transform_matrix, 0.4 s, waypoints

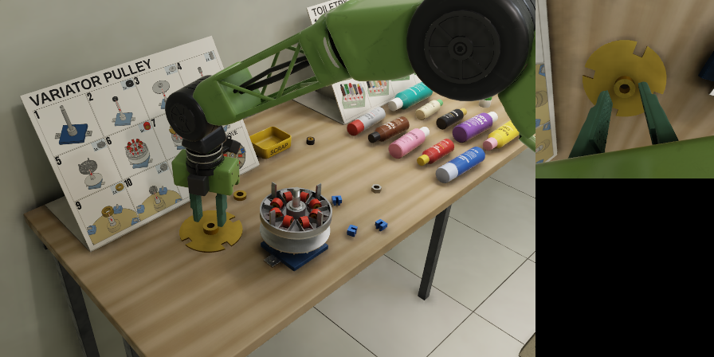R 1069 74 826, -1 0 -100, -94 -35 1, 38. Base. Camera 486 640 1495, 50 -64 -58, -79 -62 0
matrix: 0.348 -0.937 -0.005 1.069 -0.937 -0.348 0.000 0.074 -0.002 0.005 -1.000 0.826; gripper: 0.038
base: 0.000 0.000 0.000

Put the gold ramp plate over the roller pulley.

matrix: 0.348 -0.938 -0.003 1.069 -0.938 -0.348 0.000 0.073 -0.001 0.003 -1.000 0.805
